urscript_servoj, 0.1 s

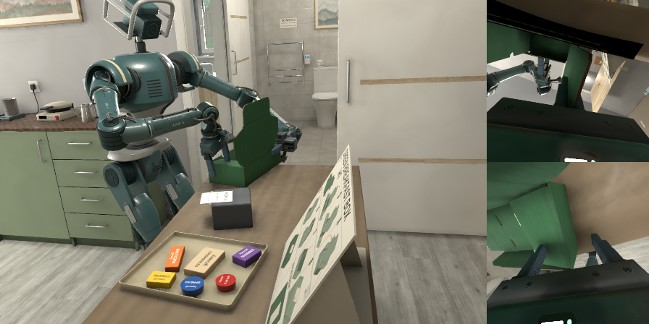R joints 61 41 -69 103 79 -83 57, 444 -123 73, -2 26 -97, 0 -97 -26, 86. L joints 58 31 -85 48 -7 72 -117, 540 99 69, 0 -100 -5, 100 0 -1, 3. Torso joints 429. Base. Camera 1205 -1227 522, -49 81 -31, 87 50 -6
servoj([1.0683, 0.7135, -1.2081, 1.7942, 1.3713, -1.4571, 0.9910]) # right
rq_move(55) # right
servoj([1.0121, 0.5497, -1.4915, 0.8443, -0.1154, 1.2596, -2.0458]) # left
rq_move(249) # left
set_torso([0.429])
set_base([0.000, 0.000, 0.0000])

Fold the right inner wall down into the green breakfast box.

servoj([1.0686, 0.7058, -1.2106, 1.7808, 1.3609, -1.4532, 0.9844]) # right
rq_move(148) # right
servoj([1.0151, 0.5500, -1.4938, 0.8448, -0.1199, 1.2572, -2.0466]) # left
rq_move(254) # left
